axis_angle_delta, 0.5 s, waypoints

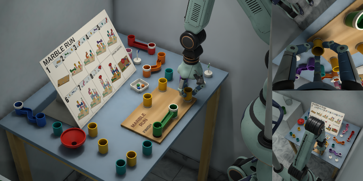R 310 22 56, -1 1 -100, 91 42 0, 28, tips 0 -21 146, 20 11 146, -19 10 146. Base. Camera -347 1207 1202, 47 -60 -65, -80 -61 -1

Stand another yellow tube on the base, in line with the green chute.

position: 0.0 0.0 -0.3; rotation: 0.00 -0.99 -0.13 0.1; gripper: 3.5; thumb: 0.0 -0.4 0.0; index: 0.4 0.2 0.0; middle: -0.4 0.2 0.0
